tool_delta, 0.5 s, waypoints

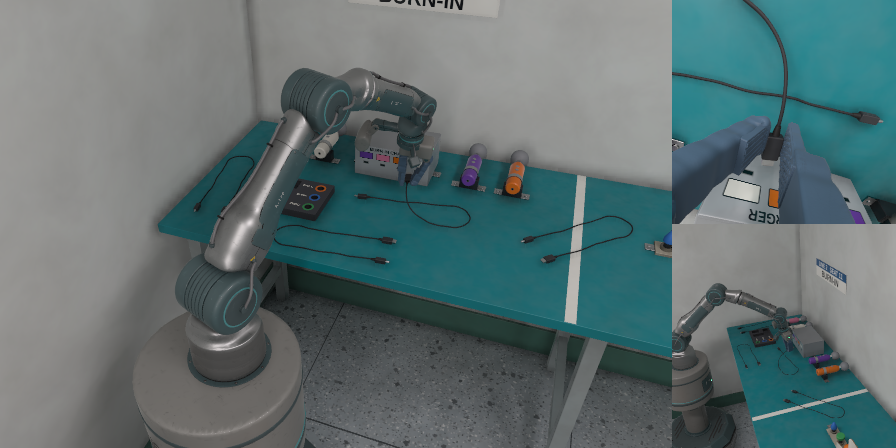R 178 881 1344, -3 98 20, -97 -7 22, 15. Base. Camera 1724, -1 61 79, 100 1 0

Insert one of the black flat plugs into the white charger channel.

R483491517482517517485
